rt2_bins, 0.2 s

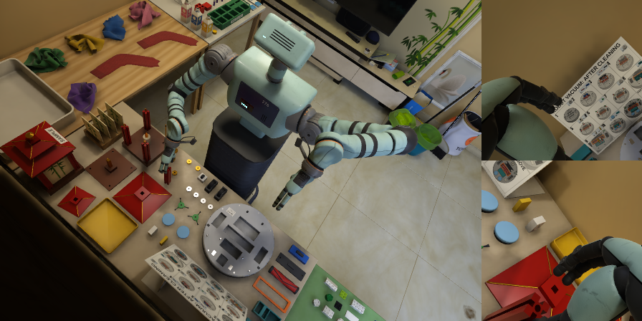R 393 -164 181, 0 0 -100, 97 23 0, 48, tips 13 9 105, 20 69 105, 5 70 106. L 365 294 555, 1 0 -100, -100 -1 -1, 81, tips 13 10 103, 18 -89 104, 3 -90 105. Base. Camera 827 252 1320, -51 -15 -85, -59 78 22

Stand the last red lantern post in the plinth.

0 127 127 117 128 128 128 119 128 130 128 128 127 128 128 127 128 128 128 128 128 128 128 0 128 128 128 128 128 128 128 128 128 128 128 128
